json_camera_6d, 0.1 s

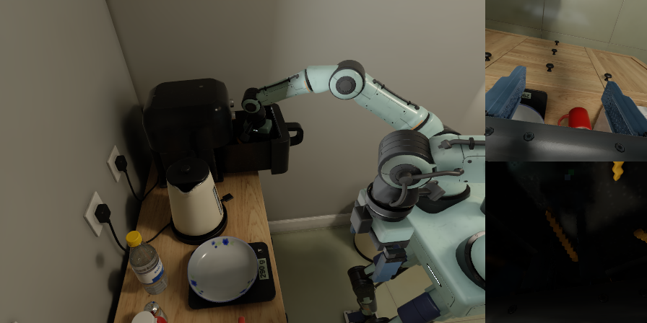R 74 -64 1133, 18 62 76, -93 -15 35, 29. L 239 167 548, 6 76 64, 9 64 -76, 94. Camera 739, -6 -76 -64
{"right": {"position": [0.074, -0.064, 1.133], "rotation": [-0.331, 0.768, -0.548, -0.926, -0.152, 0.347], "gripper": 0.029}, "left": {"position": [0.239, 0.167, 0.548], "rotation": [0.994, -0.102, 0.027, 0.087, 0.639, -0.765], "gripper": 0.094}}

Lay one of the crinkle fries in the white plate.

{"right": {"position": [0.075, -0.058, 1.139], "rotation": [-0.338, 0.768, -0.545, -0.923, -0.158, 0.350], "gripper": 0.029}, "left": {"position": [0.239, 0.167, 0.548], "rotation": [0.994, -0.102, 0.028, 0.087, 0.639, -0.765], "gripper": 0.094}}
